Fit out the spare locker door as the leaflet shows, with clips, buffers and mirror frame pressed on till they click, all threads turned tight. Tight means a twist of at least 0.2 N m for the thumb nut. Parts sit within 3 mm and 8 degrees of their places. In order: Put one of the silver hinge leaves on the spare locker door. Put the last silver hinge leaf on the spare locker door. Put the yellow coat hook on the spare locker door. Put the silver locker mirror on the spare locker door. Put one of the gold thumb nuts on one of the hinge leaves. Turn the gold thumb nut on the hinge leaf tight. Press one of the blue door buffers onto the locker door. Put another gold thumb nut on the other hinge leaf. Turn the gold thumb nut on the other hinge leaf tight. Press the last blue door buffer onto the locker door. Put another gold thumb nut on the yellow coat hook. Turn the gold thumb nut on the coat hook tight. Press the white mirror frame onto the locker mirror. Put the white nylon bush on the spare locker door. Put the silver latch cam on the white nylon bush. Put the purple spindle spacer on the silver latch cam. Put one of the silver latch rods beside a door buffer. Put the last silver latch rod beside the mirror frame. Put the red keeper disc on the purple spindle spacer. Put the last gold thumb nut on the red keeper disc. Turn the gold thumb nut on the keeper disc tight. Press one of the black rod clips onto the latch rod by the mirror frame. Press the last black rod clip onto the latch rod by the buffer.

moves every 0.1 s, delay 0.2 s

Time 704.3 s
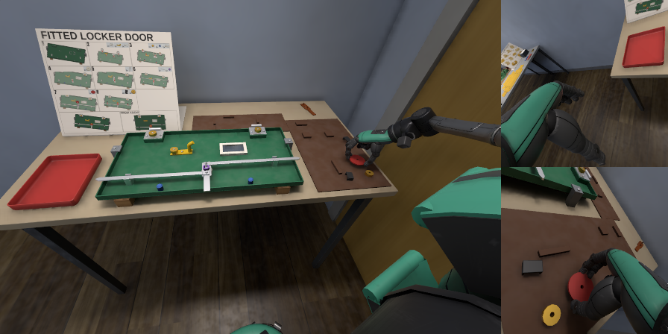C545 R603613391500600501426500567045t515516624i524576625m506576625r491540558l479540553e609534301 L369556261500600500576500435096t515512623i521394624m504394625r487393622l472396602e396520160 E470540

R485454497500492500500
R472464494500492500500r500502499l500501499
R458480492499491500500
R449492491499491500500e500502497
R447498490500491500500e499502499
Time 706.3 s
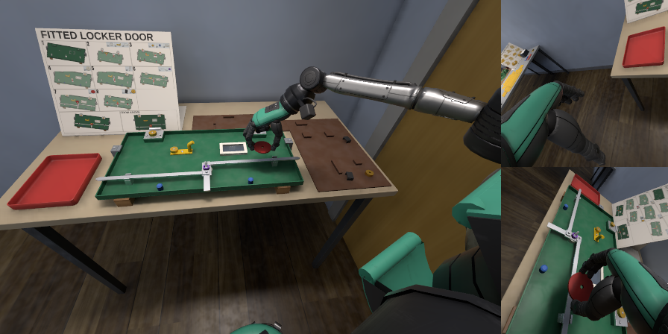C545 R511590373501600500401501511045t515516624i524576625m506576625r490543556l478542551e595530317 L369556261500600500576500435096t515512623i521394624m504394625r487393622l472396602e396520160 E470540

R448500489500491500500
R449502490501491500500e462499518
R452506491501492501500e463500515
R463511493500494501500e470504510
R480518495500495500500e480508506
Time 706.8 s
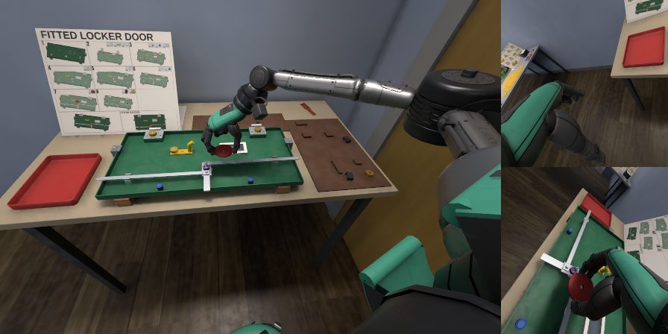C545 R482590367501600500400501494045t515516624i524576625m506576625r490543556l478542551e576531328 L369556261500600500576500435096t515512623i521394624m504394625r487393622l472396602e396520160 E470540

R493516498e492507502
R499509499e499504500
hold
hold
hold
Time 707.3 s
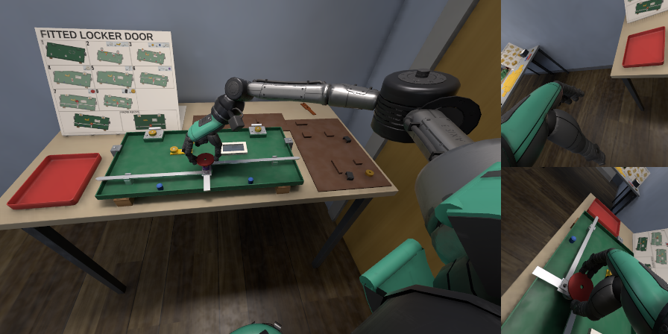C545 R471597365500600501401500486045t515516624i524576625m506576625r490543556l478542551e566533331 L369556261500600500576500435096t515512623i521394624m504394625r487393622l472396602e396520160 E470540

R500501500
R500503500499500499500
R500504500
R500503500
R500502500
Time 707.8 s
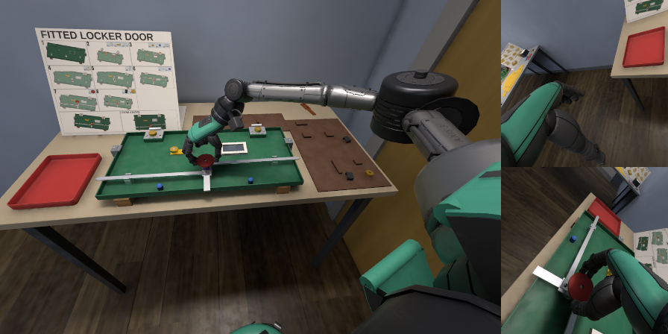C545 R471598365501600500401501487045t515516624i524576625m506576625r490543556l478542551e566534331 L369556261500600500576500435096t515512623i521394624m504394625r487393622l472396602e396520160 E470540

R500502500
R500502500
hold
hold
hold
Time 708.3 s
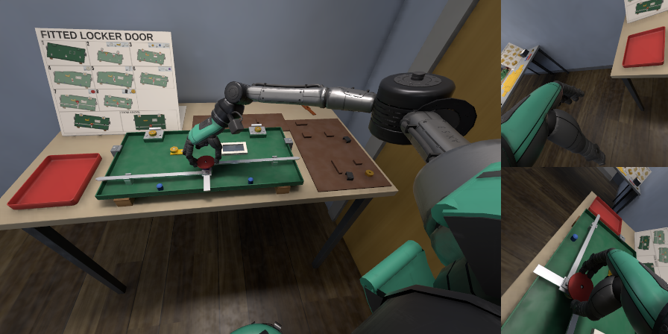C545 R471599365501600500401501487045t515516624i524576625m506576625r490543556l478542551e566534331 L369556261500600500576500435096t515512623i521394624m504394625r487393622l472396602e396520160 E470540

R500502500
R500504500
R501506500
R501506500
R500506500
R500505499
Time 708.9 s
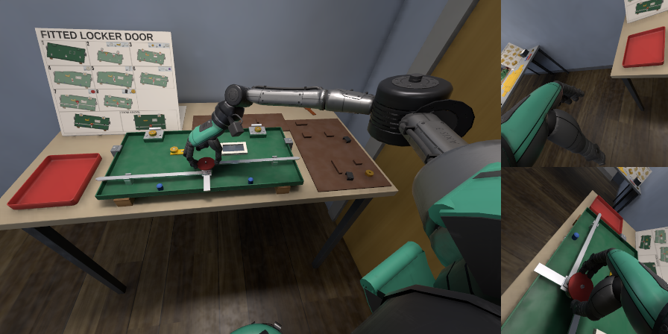C545 R472601365501600500401501487045t515516624i524576625m506576625r490543556l478542551e566535331 L369556261500600500576500435096t515512623i521394624m504394625r487393622l472396602e396520160 E470540

hold
R500501500
R500500500
hold
Rt501512498i499494499m500495499
